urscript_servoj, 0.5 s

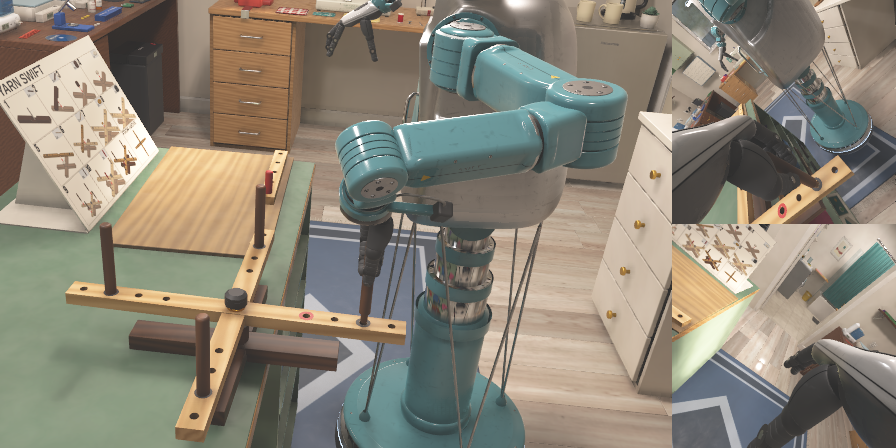R joints 44 124 -49 138 79 -33 38, 349 -419 1016, 0 0 -100, 100 0 0, 96, tips 15 -12 123, 21 106 124, 4 106 125. L joints 97 125 -95 98 123 -97 -109, 149 555 963, -1 2 -100, -13 99 2, 9, tips 15 -35 124, 24 -58 125, 7 -59 125. Torso joints 290. Base. Camera 75 1348 1436, 14 -88 -46, -98 -19 8
servoj([0.7762, 2.1609, -0.8585, 2.4119, 1.3853, -0.5786, 0.6635]) # right
rq_move(0) # right
set_thumb([0.015, -0.012, 0.123]) # right
set_index([0.021, 0.106, 0.124]) # right
set_middle([0.004, 0.106, 0.125]) # right
servoj([1.6971, 2.1885, -1.6593, 1.7085, 2.1524, -1.6913, -1.9084]) # left
rq_move(232) # left
set_thumb([0.015, -0.035, 0.124]) # left
set_index([0.024, -0.058, 0.125]) # left
set_middle([0.007, -0.059, 0.125]) # left
set_torso([0.290])
set_base([0.000, 0.000, 0.0000])

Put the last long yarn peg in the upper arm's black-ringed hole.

servoj([1.7044, 2.1850, -1.7103, 1.7089, 2.1425, -1.6501, -1.9309]) # left
rq_move(255) # left
set_thumb([0.015, -0.042, 0.122]) # left
set_index([0.023, -0.054, 0.124]) # left
set_middle([0.007, -0.055, 0.123]) # left
set_base([0.000, 0.000, 0.0001])
